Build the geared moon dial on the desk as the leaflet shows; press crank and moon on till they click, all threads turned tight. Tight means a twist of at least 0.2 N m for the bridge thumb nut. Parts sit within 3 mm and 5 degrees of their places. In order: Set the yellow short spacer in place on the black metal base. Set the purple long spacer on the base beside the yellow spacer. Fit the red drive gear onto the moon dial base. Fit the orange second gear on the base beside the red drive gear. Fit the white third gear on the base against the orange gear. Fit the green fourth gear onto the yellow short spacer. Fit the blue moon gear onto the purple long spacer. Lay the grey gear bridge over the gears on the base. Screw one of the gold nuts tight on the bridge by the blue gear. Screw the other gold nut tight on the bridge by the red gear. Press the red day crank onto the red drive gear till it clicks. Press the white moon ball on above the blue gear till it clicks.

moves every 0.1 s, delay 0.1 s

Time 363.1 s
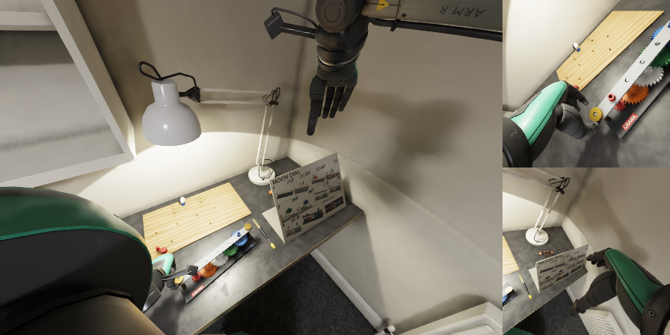C537 R538540345500600499547501588096t515488623i521606624m504606625r487607622l472604602e583506261 L434657306500600500536500407025t517481625i515427625m506456574r490460566l479461560e406575212

L537501507t500499500e510523510
L526500526t501500500e502529524
L503500530i503509500
L475499515i501503500
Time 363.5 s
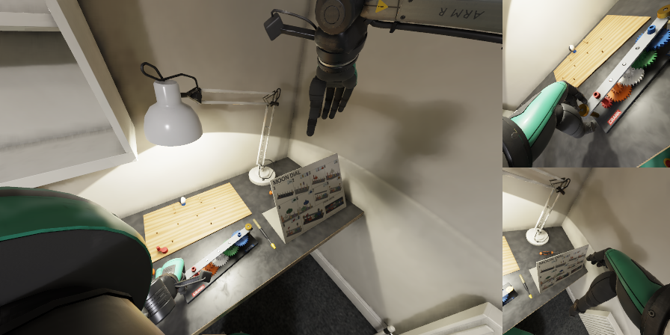C537 R538540345501600499547501588096t515488623i521606624m504606625r487607622l472604602e583506261 L444657306500600500536500407023t515479624i515425626m506456574r490460566l479461560e409580214

L462499494i500501500
L475500474i499500500
L498500470t492493499e505480477
L525500485t498497500e509502493
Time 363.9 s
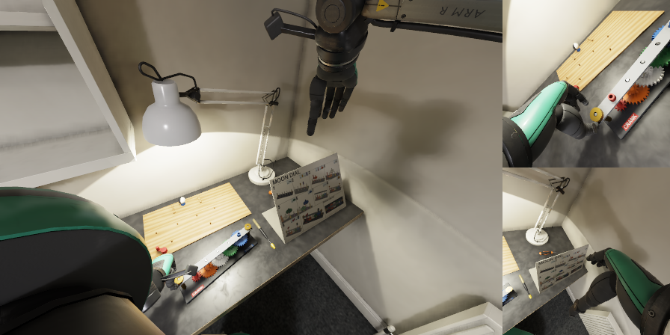C537 R538540345501600499547501588096t515488623i521606624m504606625r487607622l472604602e583506261 L434657306500600500536500407024t517481625i515428626m506456574r490460566l479461560e405575213

L537500507
L525500526t501500500
L504500529i502509499e504523519
L487500512i501503500
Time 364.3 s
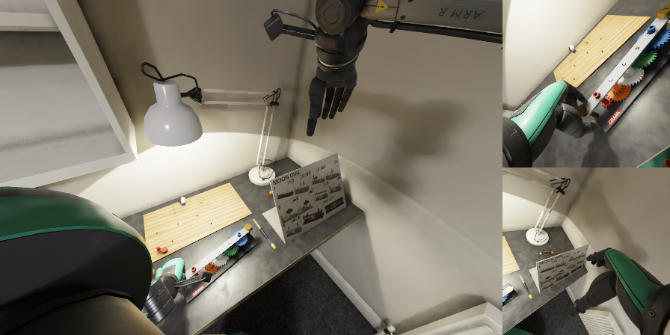C537 R538540345501600499547501588096t515488623i521606624m504606625r487607622l472604602e583506261 L444657306500600500536500407023t515479624i514425626m506456574r490460566l479461560e409580214

L483501490i500501500
L488500485
hold
hold
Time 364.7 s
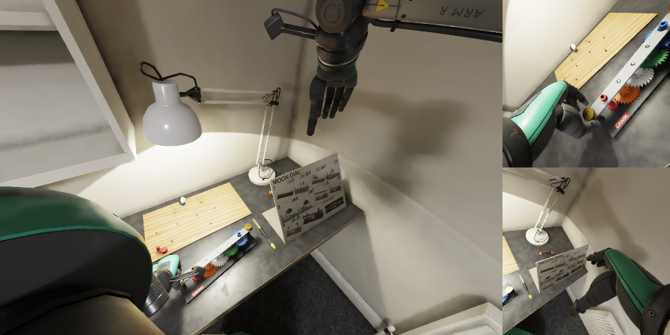C537 R538540345501600499547501588096t515488623i521606624m504606625r487607622l472604602e583506261 L439657307500600500536500407022t515479624i515427626m506456574r490460566l479461560e408578213

hold
hold
hold
L501500499499489500500t500501500i500499500e503507502
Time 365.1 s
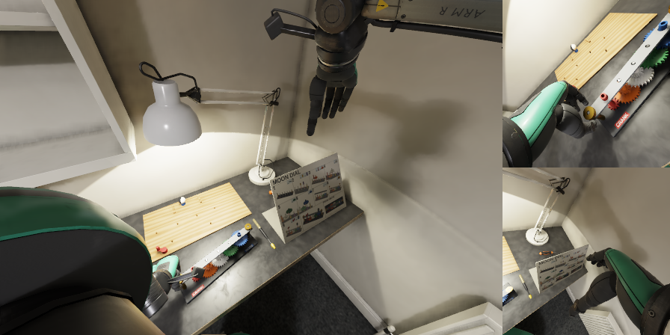C537 R538540345501600499547501588096t515488623i521606624m504606625r487607622l472604602e583506261 L439657307500600500536500407022t515479624i515427626m506456574r490460566l479461560e408578213

L501500499499478500500e508515507
L502500500500472500500t500501500e510519511
L502500500500472501500e508520514
L501500500499472501500e507521517
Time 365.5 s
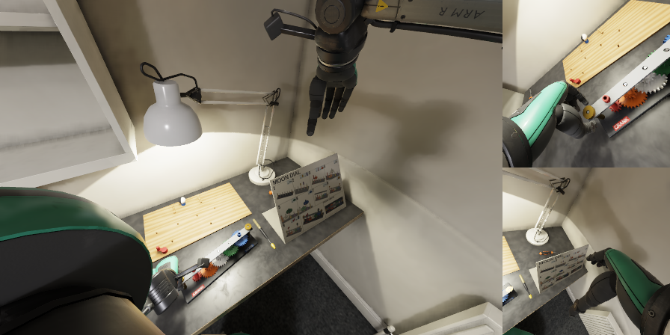C537 R538540345501600499547501588096t515488623i521606624m504606625r487607622l472604602e583506261 L439657307501600500558500418023t515480624i515427626m506456574r490460566l479461560e411583216

L500500500499474501500e512521514
L500500500500483500500
L501500500
hold
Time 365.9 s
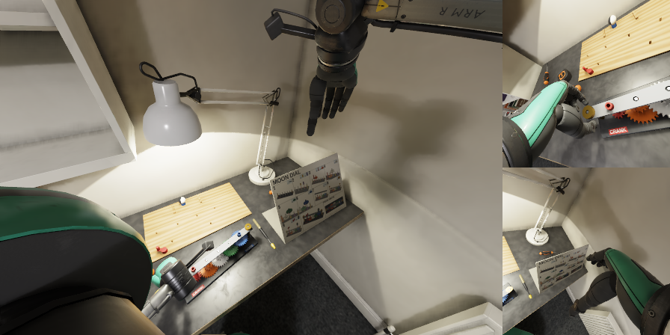C537 R538540345501600499547501588096t515488623i521606624m504606625r487607622l472604602e583506261 L439657307500600500582500443023t515480624i515427626m506456574r490460566l479461560e415590220

hold
hold
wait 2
L498499499
L497499499
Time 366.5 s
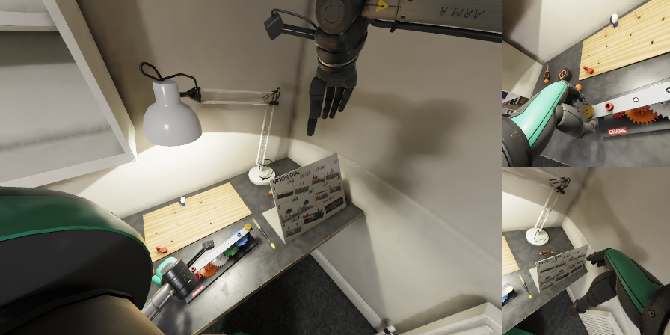C537 R538540345501600499547501588096t515488623i521606624m504606625r487607622l472604602e583506261 L439657307500600500582500443023t515480624i515427626m506456574r490460566l479461560e416591220

L497499499
hold
hold
hold
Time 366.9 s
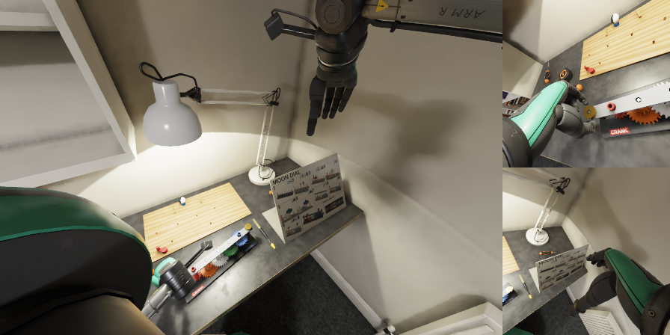C537 R538540345501600499547501588096t515488623i521606624m504606625r487607622l472604602e583506261 L438657306500600500582500443023t515480624i515427626m506456574r490460566l479461560e415590220

L501500500500500501500
Lt500498500i500504500
Lt500495500i500506500
L500500500i500506500
Lt500496500i500506500
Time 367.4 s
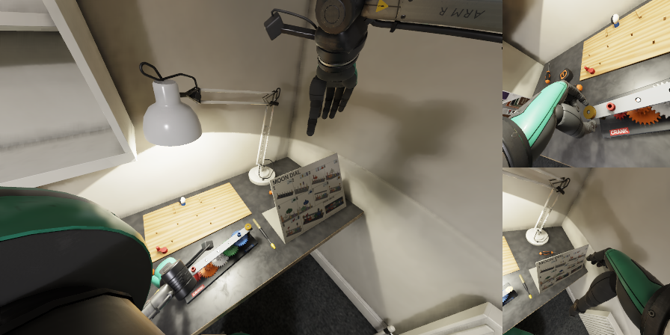C537 R538540345501600499547501588096t515488623i521606624m504606625r487607622l472604602e583506261 L439657306499600500582500443020t515478624i515430626m506456574r490460566l479461560e415590220

Lt500496500i500506500
Li500506500
Lt500501500i500503499
Lt501488497i502515495m500500499r500500499l500500499
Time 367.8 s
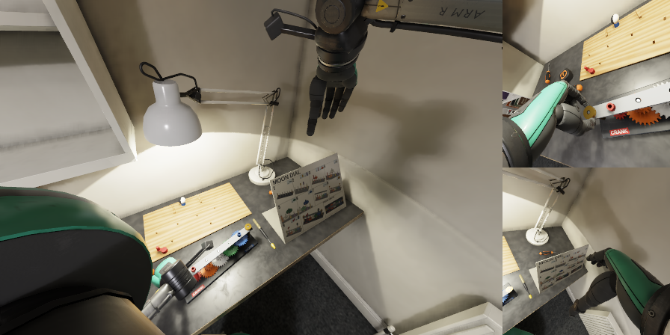C537 R538540345501600499547501588096t515488623i521606624m504606625r487607622l472604602e583506261 L438657307499600500582500443014t515474624i515435626m506456574r490460566l479461560e416590220

Lt502475491i504527489m500500497r500500497l501500497
Lt504466486i507534484
Lm500500497r500500497l501499497
Li507534484m500500497r500500497l501500497
Lm500500497l500500498
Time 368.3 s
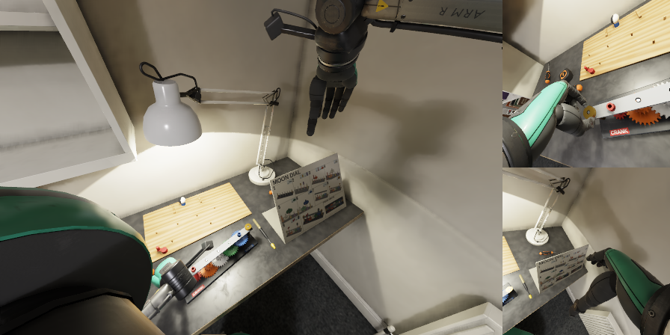C537 R538540345501600499547501588096t515488623i521606624m504606625r487607622l472604602e583506261 L439657307499600500582500443011t515472624i515436625m506456570r490460562l479460556e415590220

Lm500500497r500500497l500500498
hold
Lm500500497r500499497l500499498
hold
L500499500500501500500m500500497l500499498
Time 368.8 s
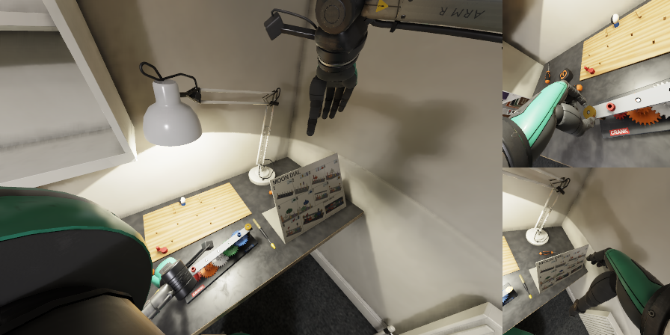C537 R538540345501600499547501588096t515488623i521606624m504606625r487607622l472604602e583506261 L439657307499600500582500443011t515472624i515436625m506456567r490460559l479460553e415590220

L500499500500507500500r500499499
L500499500500514500500
L500499500500518500500m500499499r499499499l500499499
L500499500500518499500e476481504
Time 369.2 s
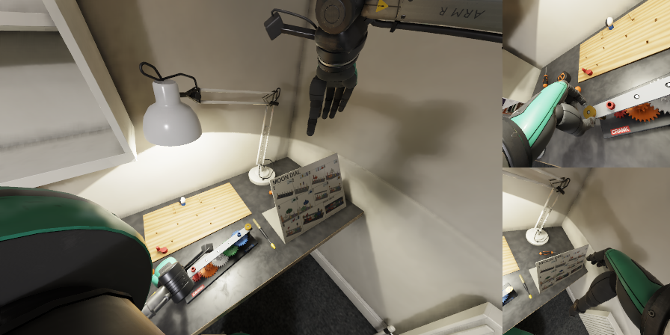C537 R538540345501600499547501588096t515488623i521606624m504606625r487607622l472604602e583506261 L438657306499600500578501438011t516472624i515436625m507456564r490459557l478459552e412588220

L500499500500516499500
L500499500500514500500t501468487r500499499
L500499501500513500500
L500499501500511500500
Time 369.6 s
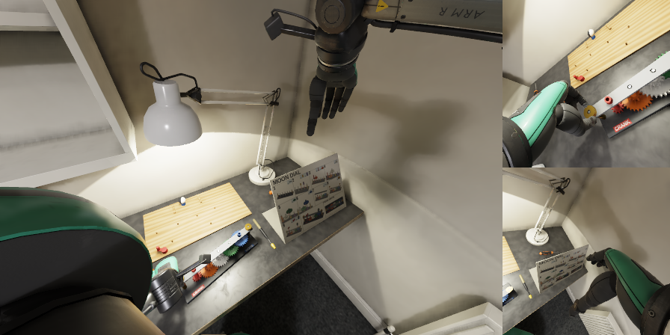C537 R538540345501600499547501588096t515488623i521606624m504606625r487607622l472604602e583506261 L439657306499600500561500421011t518472624i515436625m507455563r490458556l478458551e404581221

L500499500501510500500t499468486
L500499500501509500500
L500499500500506499500
hold
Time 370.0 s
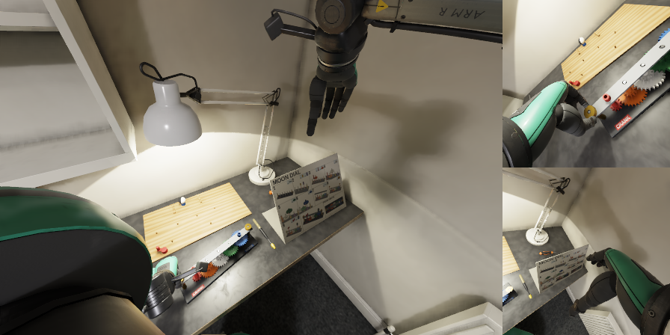C537 R538540345501600499547501588096t515488623i521606624m504606625r487607622l472604602e583506261 L439657307499600500547501412011t518472624i515437625m507455563r490457556l478458551e400577223

hold
L500499500500505500500
L500499500500509500500e488489508
L500499500500511500500t498468487i507534483
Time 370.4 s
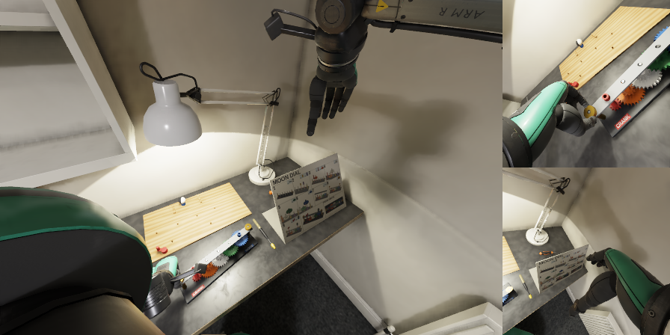C537 R538540345501600499547501588096t515488623i521606624m504606625r487607622l472604602e583506261 L439657306500600500543500410011t518472624i515436625m507455563r490457556l478458551e398575223

L500499500500510500500
L500499500500509500500
L500499500500507500500
L500499500500505500500
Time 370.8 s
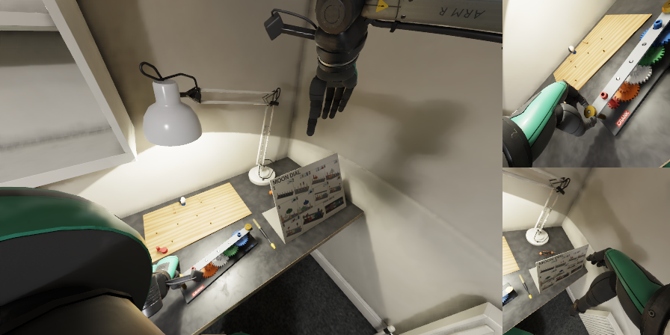C537 R538540345501600499547501588096t515488623i521606624m504606625r487607622l472604602e583506261 L439657306500600500530500405011t518472624i515437625m507455563r490457556l478458551e394571226

Lt497468486
hold
hold
L500499500500504500500
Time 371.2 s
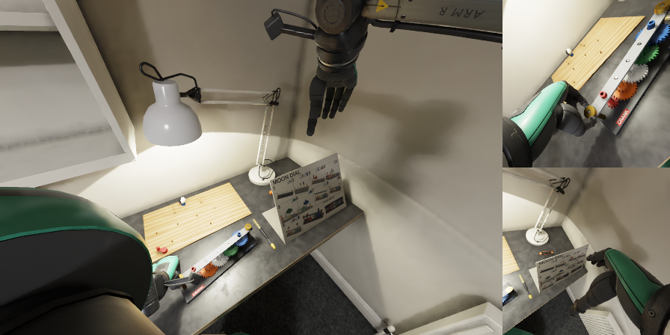C537 R538540345501600499547501588096t515488623i521606624m504606625r487607622l472604602e583506261 L439657306499600500526500404011t518472624i515437625m507455563r490457556l478458551e393570227

L500499500500508500500e503497492
L500499500500510500500t496468487i507535483e510501482
L500499500500509500500e514503478
L500499500500508500500e512503483
